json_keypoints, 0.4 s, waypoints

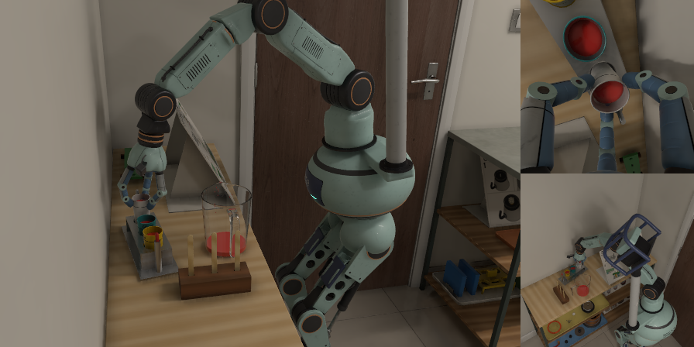R 577 217 106, 18 3 -98, 73 -68 11, 38, tips 0 -25 146, 25 14 146, -24 14 146. Base. Camera 576 1390 697, -22 -89 -41, -97 23 3
{"arm": {"points": [555.3, 213.5, 223.6, 555.6, 236.4, 102.3, 597.9, 197.1, 108.9], "thumb": [0.0, -25.1, 146.4], "index": [24.7, 13.8, 146.5], "middle": [-24.2, 13.6, 146.2]}, "base": [0.0, 0.0, 0.000]}

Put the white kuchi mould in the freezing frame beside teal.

{"arm": {"points": [554.9, 213.2, 195.3, 560.8, 231.2, 74.8, 592.4, 201.9, 79.8], "thumb": [0.0, -16.3, 143.3], "index": [13.9, 8.0, 142.3], "middle": [-13.4, 6.9, 141.5]}, "base": [-0.1, -0.2, 0.000]}
